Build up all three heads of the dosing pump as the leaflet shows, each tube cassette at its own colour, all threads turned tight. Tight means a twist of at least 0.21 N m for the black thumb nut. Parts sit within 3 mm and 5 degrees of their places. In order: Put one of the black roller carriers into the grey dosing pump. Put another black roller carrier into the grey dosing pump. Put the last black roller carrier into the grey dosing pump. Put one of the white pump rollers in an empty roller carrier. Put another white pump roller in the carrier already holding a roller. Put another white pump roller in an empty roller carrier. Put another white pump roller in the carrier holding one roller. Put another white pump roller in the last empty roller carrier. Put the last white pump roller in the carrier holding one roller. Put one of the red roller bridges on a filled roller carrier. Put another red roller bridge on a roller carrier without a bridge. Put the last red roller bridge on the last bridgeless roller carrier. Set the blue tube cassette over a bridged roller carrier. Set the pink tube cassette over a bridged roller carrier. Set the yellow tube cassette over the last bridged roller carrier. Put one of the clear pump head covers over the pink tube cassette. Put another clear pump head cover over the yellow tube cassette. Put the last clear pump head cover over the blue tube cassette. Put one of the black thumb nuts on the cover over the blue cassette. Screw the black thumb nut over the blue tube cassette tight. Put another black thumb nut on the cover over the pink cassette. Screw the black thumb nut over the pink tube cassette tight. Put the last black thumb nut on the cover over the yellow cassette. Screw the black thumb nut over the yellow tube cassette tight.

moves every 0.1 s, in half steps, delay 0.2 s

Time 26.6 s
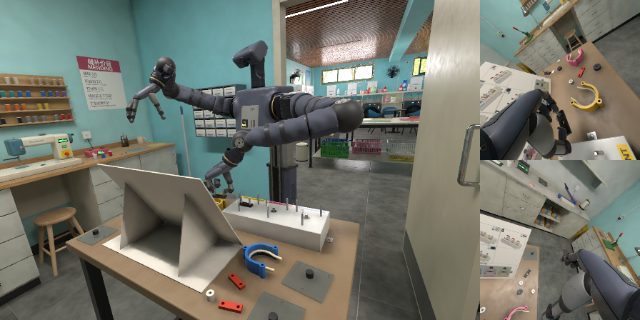C515 R406509471500600500413500450096t515488623i521606624m504606625r487607622l472604602e407478561 L482578435500600500595500470021t517478606i517428608m506456564r490458557l479459552e578514410

L600472457502518499500
L602474458502518499500
L601478456500516500500
L596490459500516500500
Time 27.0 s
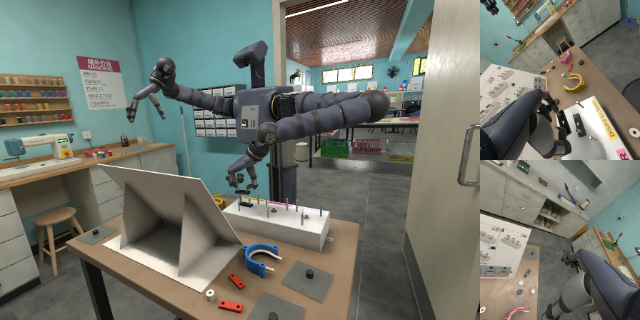C515 R406509471500600500413500450096t515488623i521606624m504606625r487607622l472604602e407478561 L504572426500600500591500459021t517478606i517428608m506456564r490458557l479459552e600510420

L585504463501514497500
L563518473501512497500
L536528483502508499500
L516524491500504500500
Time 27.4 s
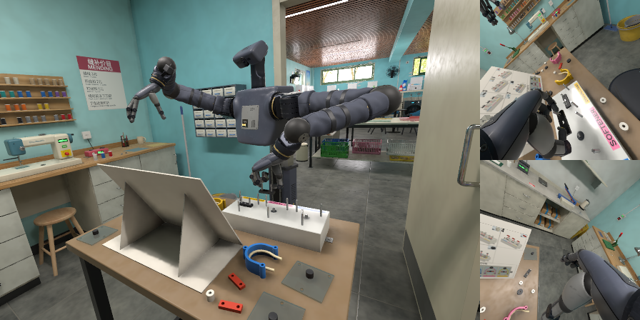C515 R406509472500600500413500450096t515488623i521606624m504606625r487607622l472604602e407478561 L520574419500600500587500450021t517478606i517428608m506456564r490458557l479459552e611507429

L504512498499502498500
hold
hold
hold
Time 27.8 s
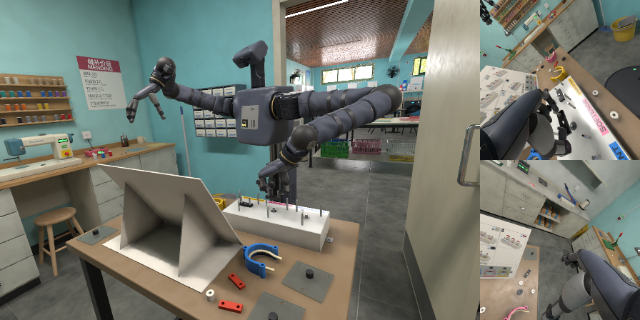C515 R406509471500600500413500450096t515488623i521606624m504606625r487607622l472604602e407478561 L521576419500600500586500449021t517478606i517428608m506456564r490458557l479459552e611507429

L500514500
L500528500
L500534500500502500500
L500532500
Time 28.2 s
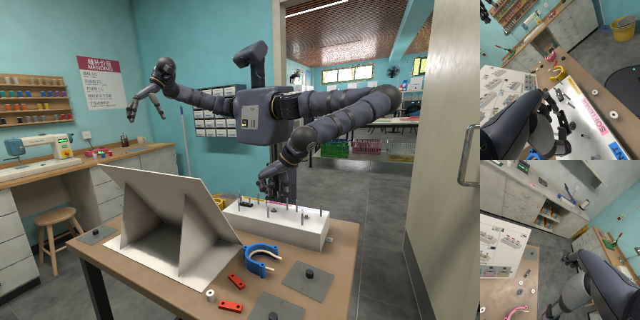C515 R406509472500600500413500450096t515488623i521606624m504606625r487607622l472604602e407478561 L521579419501600500586500449021t517478606i517428608m506456564r490458557l479459552e611507428

L499524503
L498514501
L500512500
L502510499
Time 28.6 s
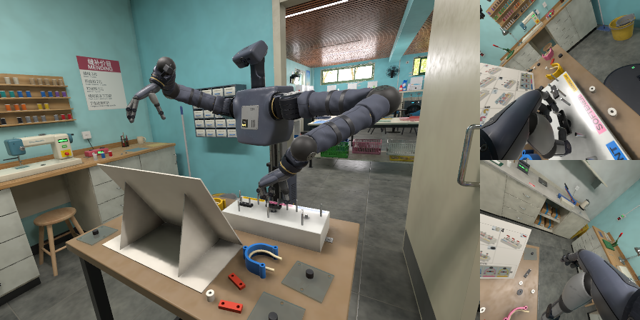C515 R406509471500600500413500450096t515488623i521606624m504606625r487607622l472604602e407478561 L521584419500600500586500448021t517478606i517428608m506456564r490458557l479459552e609508427

L500506500
hold
hold
hold
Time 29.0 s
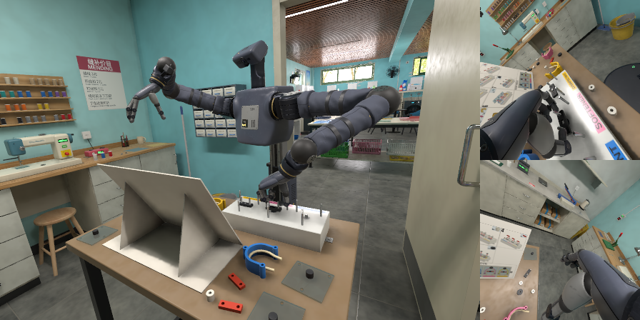C515 R406509471500600500413500450096t515488623i521606624m504606625r487607622l472604602e407478561 L521586418500600500586500448021t517478606i517428608m506456564r490458557l479459552e609508427

L501504502
L500508500
L500508500
L500506500t500498500i501504499
